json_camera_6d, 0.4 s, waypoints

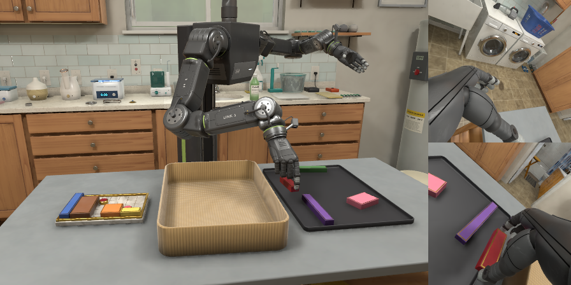R 205 102 888, 10 95 31, 23 28 -93, 46, tips 13 -1 105, 13 79 106, 6 37 60, -8 34 53, -17 33 48. L 554 -320 1285, -9 59 -80, -93 -33 -14, 81, tips 13 10 103, 18 -89 104, 3 -89 105, -11 -90 102, -24 -88 86. Base. Camera 1221, -1 -96 -29
{"right": {"position": [0.205, 0.102, 0.888], "rotation": [0.968, -0.166, 0.187, 0.227, 0.276, -0.934], "gripper": 0.046, "thumb": [0.013, -0.001, 0.105], "index": [0.013, 0.079, 0.106], "middle": [0.006, 0.037, 0.060], "ring": [-0.008, 0.034, 0.053], "little": [-0.017, 0.033, 0.048]}, "left": {"position": [0.554, -0.320, 1.285], "rotation": [0.344, -0.740, -0.578, -0.935, -0.327, -0.139], "gripper": 0.081, "thumb": [0.013, 0.010, 0.103], "index": [0.018, -0.089, 0.104], "middle": [0.003, -0.089, 0.105], "ring": [-0.011, -0.090, 0.102], "little": [-0.024, -0.088, 0.086]}, "base": [0.000, 0.000, 0.000]}

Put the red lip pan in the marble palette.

{"right": {"position": [0.162, 0.048, 0.864], "rotation": [0.969, -0.184, 0.162, 0.209, 0.276, -0.938], "gripper": 0.031, "thumb": [0.013, 0.003, 0.105], "index": [0.013, 0.075, 0.106], "middle": [0.006, 0.037, 0.060], "ring": [-0.008, 0.034, 0.054], "little": [-0.017, 0.033, 0.047]}, "left": {"position": [0.554, -0.320, 1.285], "rotation": [0.343, -0.740, -0.578, -0.935, -0.326, -0.138], "gripper": 0.081, "thumb": [0.013, 0.010, 0.103], "index": [0.018, -0.089, 0.104], "middle": [0.003, -0.089, 0.105], "ring": [-0.011, -0.090, 0.102], "little": [-0.024, -0.088, 0.086]}, "base": [0.000, 0.000, 0.000]}
